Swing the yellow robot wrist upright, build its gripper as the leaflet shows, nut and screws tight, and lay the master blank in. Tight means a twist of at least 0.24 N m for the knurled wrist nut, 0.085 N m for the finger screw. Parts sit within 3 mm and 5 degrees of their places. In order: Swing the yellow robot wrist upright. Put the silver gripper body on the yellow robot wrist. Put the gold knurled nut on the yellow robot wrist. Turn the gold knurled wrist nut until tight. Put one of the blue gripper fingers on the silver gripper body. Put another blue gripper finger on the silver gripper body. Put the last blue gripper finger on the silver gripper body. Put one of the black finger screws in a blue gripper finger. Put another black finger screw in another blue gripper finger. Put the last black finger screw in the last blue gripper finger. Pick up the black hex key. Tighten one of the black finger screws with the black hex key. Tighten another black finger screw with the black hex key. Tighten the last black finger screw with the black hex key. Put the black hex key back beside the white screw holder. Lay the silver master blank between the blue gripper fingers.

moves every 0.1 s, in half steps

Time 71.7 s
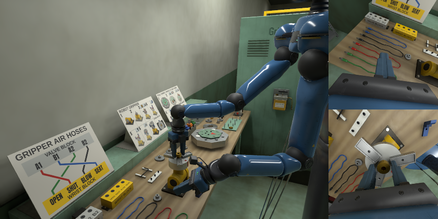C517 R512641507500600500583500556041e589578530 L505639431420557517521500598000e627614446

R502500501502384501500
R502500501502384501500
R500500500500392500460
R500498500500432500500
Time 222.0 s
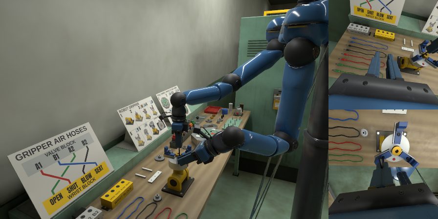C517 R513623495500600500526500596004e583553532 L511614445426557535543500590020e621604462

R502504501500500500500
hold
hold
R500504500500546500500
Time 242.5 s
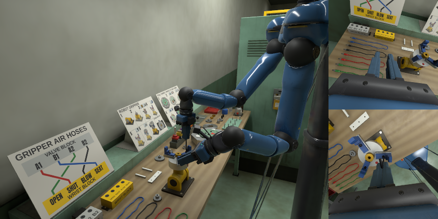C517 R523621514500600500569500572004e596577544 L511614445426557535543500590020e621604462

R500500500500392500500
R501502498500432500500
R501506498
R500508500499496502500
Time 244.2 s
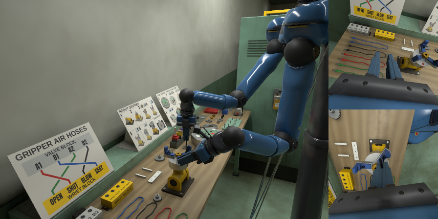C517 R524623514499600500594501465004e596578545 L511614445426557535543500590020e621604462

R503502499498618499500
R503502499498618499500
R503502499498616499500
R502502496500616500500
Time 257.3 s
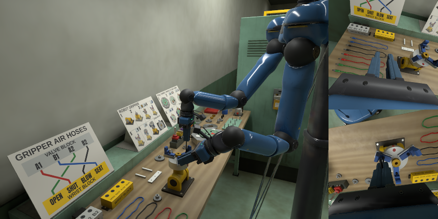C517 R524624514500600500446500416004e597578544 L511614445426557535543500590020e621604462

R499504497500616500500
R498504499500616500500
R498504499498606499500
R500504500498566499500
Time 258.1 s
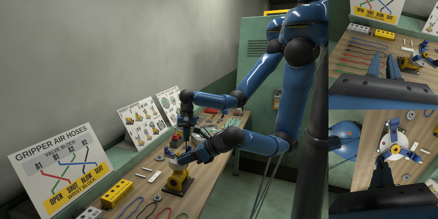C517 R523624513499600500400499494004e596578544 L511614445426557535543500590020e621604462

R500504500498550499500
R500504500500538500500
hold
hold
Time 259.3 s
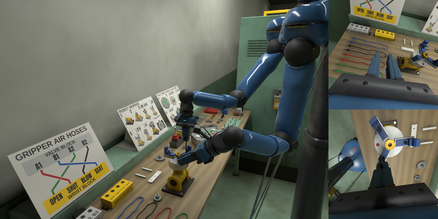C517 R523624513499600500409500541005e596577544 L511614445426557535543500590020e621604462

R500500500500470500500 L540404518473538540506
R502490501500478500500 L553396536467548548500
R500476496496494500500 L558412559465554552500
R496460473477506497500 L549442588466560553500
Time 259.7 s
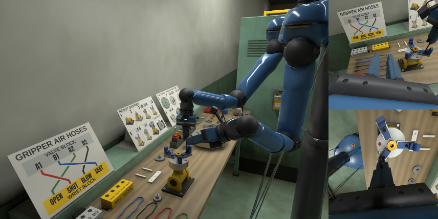C517 R523621513500600498404500528005e596577544 L521594453423542549564538567020e626604465

R491452451456512493500 L536472601471558548500
R490450441448516492500 L517490567483536529500
R489448438445518490500 L505498525495514511500
R490446436444520487500
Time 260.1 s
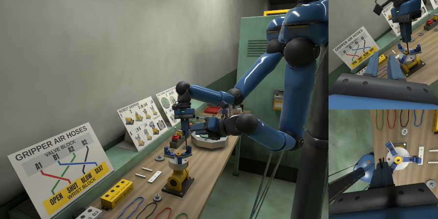C517 R521611501503593464408517536004e593575548 L526590467430533564567561542026e629604467

R491444439445520485500
R492444440446520483500
R492444442445520481500
R491442444446520479500
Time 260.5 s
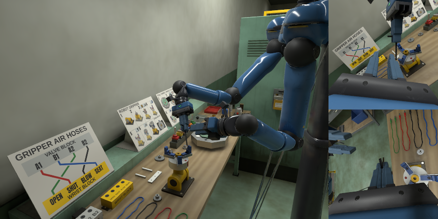C517 R519599488506570429418543536004e591575551 L526590467431533564568561542026e629604467

R488444449450518479500
R491466469467512485500
hold
hold
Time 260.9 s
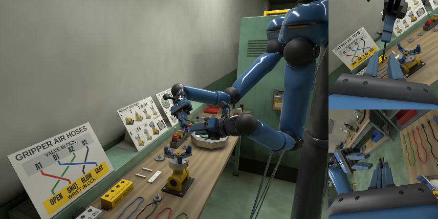C517 R518591481505551414426560531004e591575552 L526590467431533564568561542026e629604467

R503498499
hold
hold
L495504504
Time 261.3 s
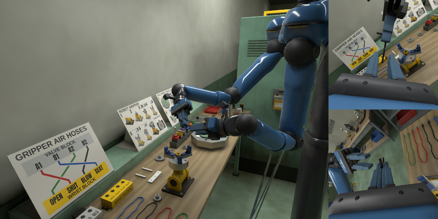C517 R518591481505551414426560531004e591575552 L526590467431533564568561542026e629604467

L490510511
L489510512
L491510513499498502500
L485510517
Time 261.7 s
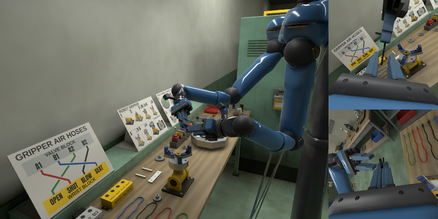C517 R518591481505551414426560531004e591575552 L524592469430533564567561542026e630604467

L477512522
L474512525
L475510523
L484506514
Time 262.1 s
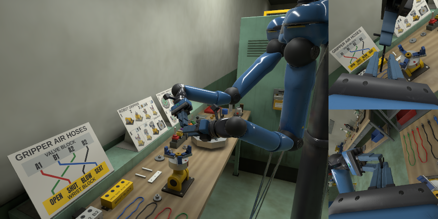C517 R518591481505551414426560531004e591575552 L518595475430533564567561542026e628604466

R500500500
L502500501
L503500499502500501474
hold
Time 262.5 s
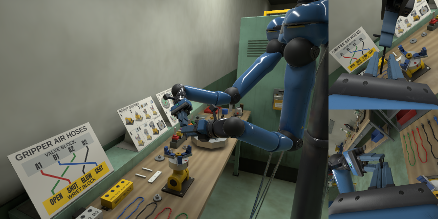C517 R518591481505551414426560531004e591575552 L518595475430532564567561542026e628604466

hold
hold
hold
hold
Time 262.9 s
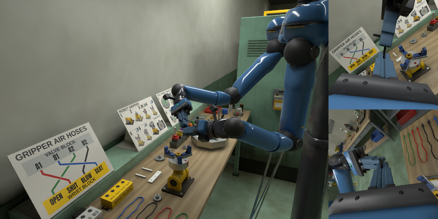C517 R518591481505551414426560531004e591575552 L518595475430532564567561543005e628604466

hold
hold
R500500500500500500518
hold
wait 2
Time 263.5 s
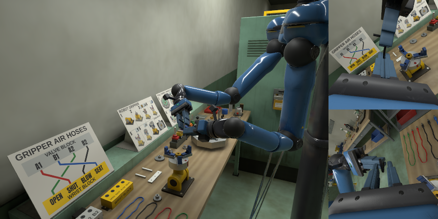C517 R518591481505551414426560531022e591575552 L518595475430532564567561543005e628604466

R502498501
hold
R502496505
R501490516
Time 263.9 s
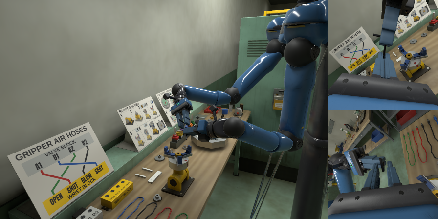C517 R518591482505551414426560531022e591575552 L518595475430532564567561543005e628604466

R497478537
R497466559
R498468557 L500520487495498493500
R499484529 L500560460488496480500
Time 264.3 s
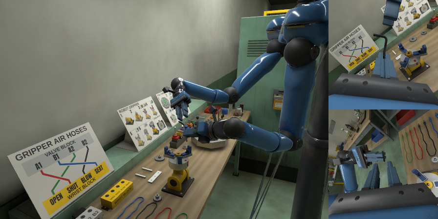C517 R517585492505551414426560531022e590576557 L518599473431536562569560541005e628604466

R500494504 L502590438485494472500
L504598430482494469500
L504598430482494469500
L506596431482496469500
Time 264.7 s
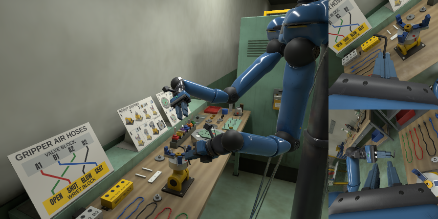C517 R517584492505551414426560531022e590575557 L519620458439558554579547538005e624604464

L507596434483496467500
R501500503 L508594437485498468500
L508594437486500466500
L507592434488500467500
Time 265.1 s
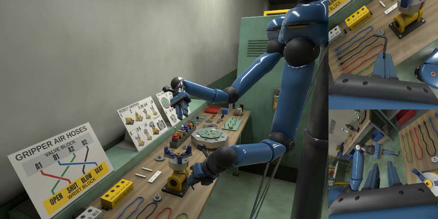C517 R517584492505551414426560531022e590575557 L520641444456577547589530534005e615603459

L508592432488502467500
L509592435489504465500
L509592435490504466500
L509590435492504467500
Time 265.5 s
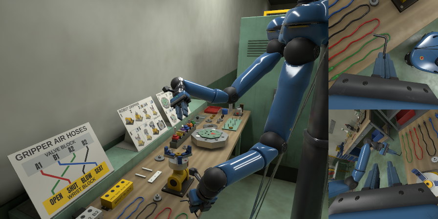C517 R517584492505551414426560531022e590575557 L522662429479588542595508530005e602599450

L508568450494504472500
L505530478
hold
hold
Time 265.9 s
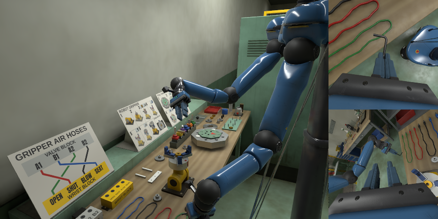C517 R517585492505551414426560531022e590575557 L522669424488590541596500529005e594595444

R504498502499500502500
hold
L500500500
hold
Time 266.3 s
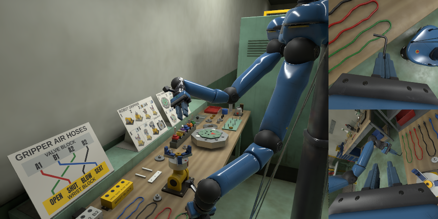C517 R517585492505550414426559531022e590576557 L523669425487590541596500529005e594595444

R498500499
R498498499
hold
hold
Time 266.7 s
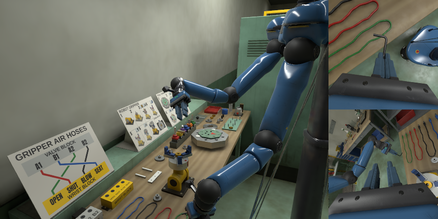C517 R517584492505550414426559531022e590575557 L523669424487590541596500529005e594595444

hold
R500500500 B500501497
B502503490
B504506479
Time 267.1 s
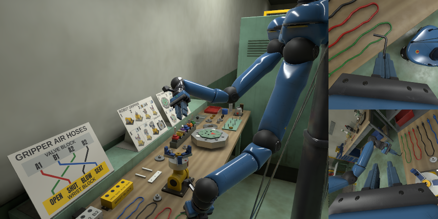C517 R516584494503550414426559532022e590575557 L520668427488590541596500527005e593595444

B506510467
B508513457
B510516448
B512518440
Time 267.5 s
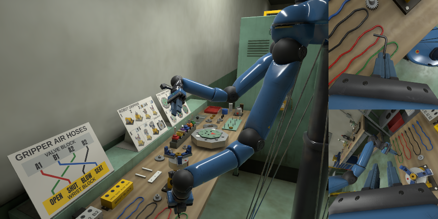C517 R509584510490550414432559542022e592575562 L504669443494590542599500513005e580595449

B513520432
B514521427
B515522424
B516523423
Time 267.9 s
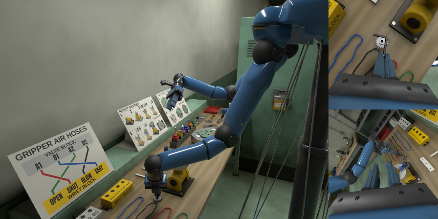C517 R504584537472550418443559557022e595575568 L484669472504590543600500491005e560595461

B515522423
B515522424
B514521428
B513520434
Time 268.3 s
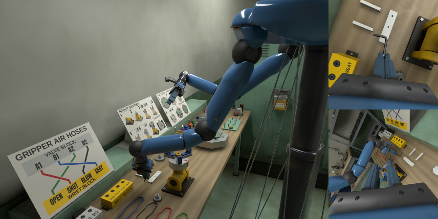C517 R504585564454550427457560568022e601575575 L470669506513590540595500468005e541595478

B512517440
B510515448
B508513457
B506510468
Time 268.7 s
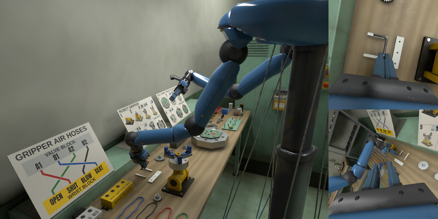C517 R508585582444550434468560574022e605575578 L465669530519590538589500455005e531595493

B504506479
B501503491
hold
hold
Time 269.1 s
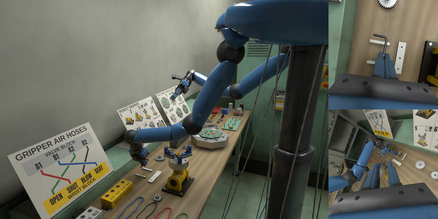C517 R509585585442550436470559574022e607575579 L465669533520590538588500452005e529595496

hold
hold
hold
L499532497
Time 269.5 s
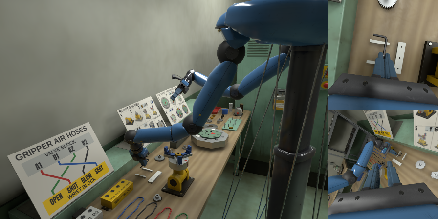C517 R509585585442550436470559574022e607575579 L465669533520590538588500453005e529595496

L498560495
L498554495
L497532496
L501514498
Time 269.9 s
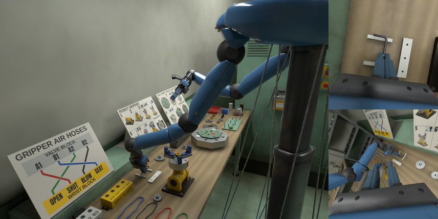C517 R509585585442550436470559574022e607575579 L465680532520590538588500452005e524593497

hold
L502500501
hold
hold
L500500500500498500500
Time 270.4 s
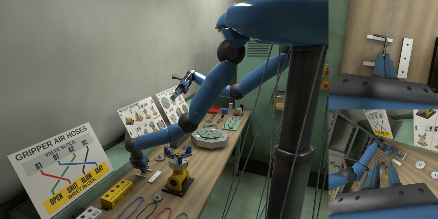C517 R509584585442550436470559574022e607575579 L465680533520590538588500453005e524593497

L502504501
L502508501
L500512500
L500514500
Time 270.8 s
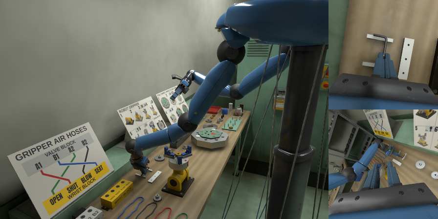C517 R509584585442550436470559574022e606575579 L465682533520590538588500453005e523592497

L501514498
L500508500
hold
hold
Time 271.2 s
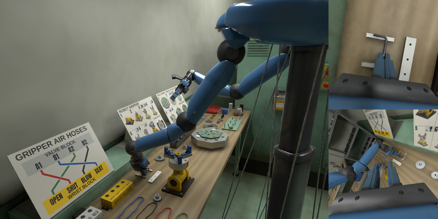C517 R509584585442550436470559574022e607575579 L465684533520590538588500453005e522591497

L501500498500500500515
hold
hold
hold
L500500500
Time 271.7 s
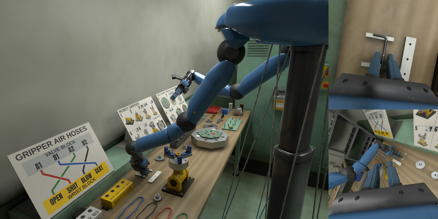C517 R509585585442550436470559574022e607575579 L465684532520590538588500453020e522591497

hold
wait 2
L500486500
L500470500
L502450501
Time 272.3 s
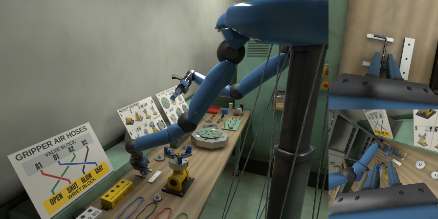C517 R509585585442550436470559574022e606575579 L465681533520590538588500453020e524593497

L507438504497502501500
L536446518491516509500
L567458536486530520493
L584462547482538527500
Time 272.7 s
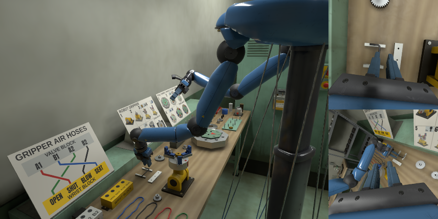C517 R509585585442550436470559574022e606575579 L472669536516594530583504444020e538599497

L590458553483542529500
L592458554485542533500
L592458554489540535500
L591456555493538535500
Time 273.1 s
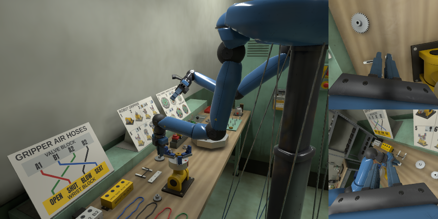C517 R509585585442550436469560574022e606575579 L491660548499599516560513421013e558603494

L590454557496538534500
L589456559500536536500
L588456561502534535500
L563468543503524524500
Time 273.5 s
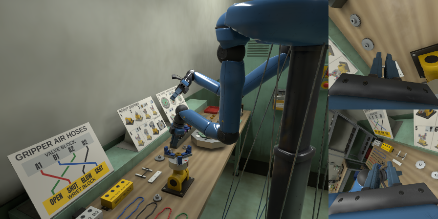C517 R509584585442550436469559574022e606575579 L510650560476596517531524408013e569604485

L527486518
hold
hold
hold
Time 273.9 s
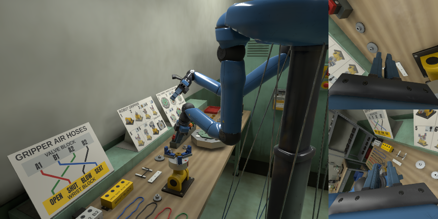C517 R509584585442550436470559574022e606575579 L514648563473594519526526407013e570604483

hold
B500499500
B503495500
B507489500
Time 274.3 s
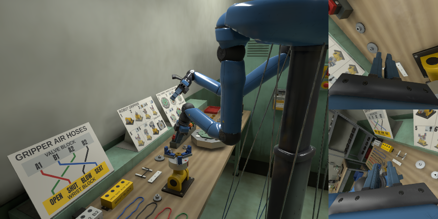C517 R509584585442551436470559575022e607575579 L514648563474594520526527407013e571604484

L503500504 B511482500
B515475500
B520469500
B524463500
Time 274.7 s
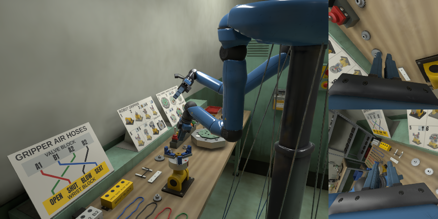C517 R515584596442551436470559575022e613575590 L520648574474594520526527407013e576604495

B526458499
B529454500
B532450500
B533447500
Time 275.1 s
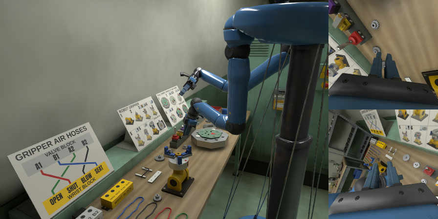C517 R526584617442551436470559575022e624575611 L531648595474594520526527407013e588604516

B534445500
B536443500
B536442500
B536443500
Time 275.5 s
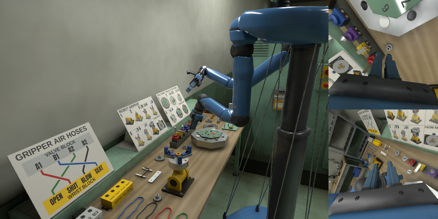C517 R541584643442550436470559574022e638575637 L546648621474594520526527407013e602604541

B535445500
B534447500
B531449500
B529453500
